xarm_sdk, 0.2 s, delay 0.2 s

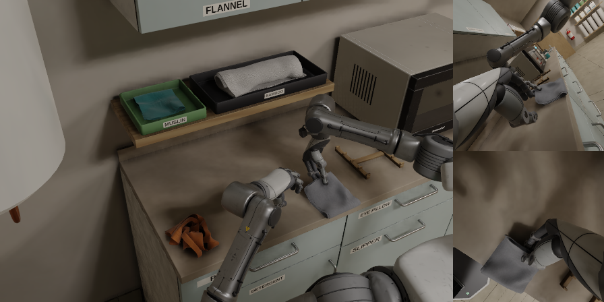R 669 7 43, -67 -22 -71, 68 21 -71, 2, tips 17 43 134, 25 62 136, 6 59 135, -11 58 131. L 572 156 101, 35 -40 -85, -42 74 -53, 35, tips 14 -25 134, 25 -76 135, 7 -76 135, -11 -77 131. Base. Camera -330 543 996, 78 -18 -61, -23 -97 -1
right.set_servo_cartesian([669.2, 6.7, 43.3, -135.1, 0.4, 107.7])
right.set_gripper_position(13)
right.move_thumb(17.2, 42.7, 134.3)
right.move_index(25.5, 62.3, 135.7)
right.move_middle(6.0, 58.7, 135.3)
right.move_ring(-11.4, 58.3, 131.4)
left.set_servo_cartesian([571.6, 156.0, 101.2, -148.1, 5.0, -147.0])
left.set_gripper_position(288)
left.move_thumb(14.3, -24.9, 134.1)
left.move_index(24.6, -76.0, 135.2)
left.move_middle(6.7, -76.3, 135.2)
left.move_ring(-11.3, -77.0, 131.0)
base.move(0.0, 0.0, 0.0)

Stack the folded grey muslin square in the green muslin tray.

right.set_servo_cartesian([672.8, 8.1, 45.2, -135.2, 0.4, 107.7])
right.set_gripper_position(211)
right.move_thumb(14.8, 29.6, 134.1)
right.move_index(24.5, 72.4, 134.9)
right.move_middle(6.3, 71.7, 134.8)
right.move_ring(-11.4, 72.0, 131.3)
left.set_servo_cartesian([571.6, 155.9, 101.2, -148.1, 5.0, -147.0])
left.set_gripper_position(287)
left.move_thumb(14.5, -24.7, 134.1)
left.move_index(24.6, -76.1, 135.1)
left.move_middle(6.7, -76.4, 135.2)
left.move_ring(-11.3, -76.2, 130.9)
base.move(-0.2, 0.0, 0.0)
